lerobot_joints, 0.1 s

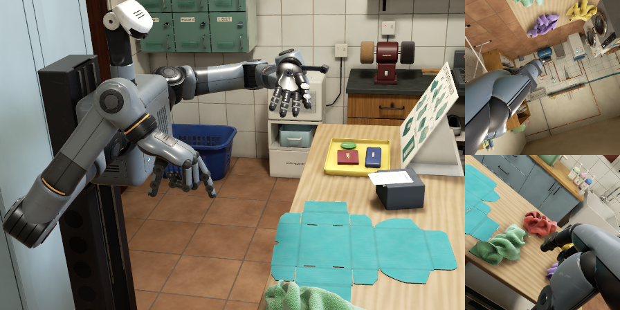R joints -15 72 63 125 90 -103 17, 372 -480 1171, 0 0 -100, 100 0 0, 71, tips 17 -13 122, 29 105 124, 6 44 75, -13 40 67. L joints 73 55 -58 103 -16 20 -54, 552 -110 1311, 30 -73 61, 16 67 72, 27, tips 58 -103 74, 33 -141 99, 6 -153 101, -22 -144 97. Torso joints 614. Base. Camera 748 -1454 1688, -24 89 -39, 97 24 -5
{"right_j1.pos": -15.1, "right_j2.pos": 72.1, "right_j3.pos": 62.8, "right_j4.pos": 125.0, "right_j5.pos": 89.6, "right_j6.pos": -103.5, "right_j7.pos": 17.0, "right_grip.pos": 74, "right_thumb_x.pos": 16.8, "right_thumb_y.pos": -13.0, "right_thumb_z.pos": 121.8, "right_index_x.pos": 29.0, "right_index_y.pos": 104.9, "right_index_z.pos": 123.5, "right_middle_x.pos": 5.6, "right_middle_y.pos": 44.0, "right_middle_z.pos": 74.9, "right_ring_x.pos": -13.1, "right_ring_y.pos": 40.3, "right_ring_z.pos": 66.5, "left_j1.pos": 73.4, "left_j2.pos": 54.5, "left_j3.pos": -57.8, "left_j4.pos": 102.7, "left_j5.pos": -15.7, "left_j6.pos": 20.2, "left_j7.pos": -53.7, "left_grip.pos": 28, "left_thumb_x.pos": 57.5, "left_thumb_y.pos": -103.2, "left_thumb_z.pos": 73.8, "left_index_x.pos": 33.1, "left_index_y.pos": -141.0, "left_index_z.pos": 98.9, "left_middle_x.pos": 5.6, "left_middle_y.pos": -152.9, "left_middle_z.pos": 101.4, "left_ring_x.pos": -21.9, "left_ring_y.pos": -144.4, "left_ring_z.pos": 96.9, "t1.pos": 613.5, "forward.pos": 0.0, "left.pos": 0.0, "turn_left.pos": 0.0}

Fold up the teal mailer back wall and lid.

{"right_j1.pos": -15.2, "right_j2.pos": 72.0, "right_j3.pos": 62.8, "right_j4.pos": 125.1, "right_j5.pos": 89.5, "right_j6.pos": -103.4, "right_j7.pos": 16.9, "right_grip.pos": 74, "right_thumb_x.pos": 16.8, "right_thumb_y.pos": -12.7, "right_thumb_z.pos": 121.9, "right_index_x.pos": 29.1, "right_index_y.pos": 105.0, "right_index_z.pos": 123.5, "right_middle_x.pos": 5.6, "right_middle_y.pos": 44.2, "right_middle_z.pos": 75.0, "right_ring_x.pos": -12.9, "right_ring_y.pos": 40.3, "right_ring_z.pos": 66.4, "left_j1.pos": 65.5, "left_j2.pos": 56.5, "left_j3.pos": -55.7, "left_j4.pos": 108.8, "left_j5.pos": 3.2, "left_j6.pos": 5.9, "left_j7.pos": -42.5, "left_grip.pos": 29, "left_thumb_x.pos": 57.5, "left_thumb_y.pos": -103.2, "left_thumb_z.pos": 73.8, "left_index_x.pos": 33.0, "left_index_y.pos": -143.6, "left_index_z.pos": 95.4, "left_middle_x.pos": 5.6, "left_middle_y.pos": -153.3, "left_middle_z.pos": 101.5, "left_ring_x.pos": -22.3, "left_ring_y.pos": -144.4, "left_ring_z.pos": 96.9, "t1.pos": 614.1, "forward.pos": 0.0, "left.pos": 0.0, "turn_left.pos": 0.0}
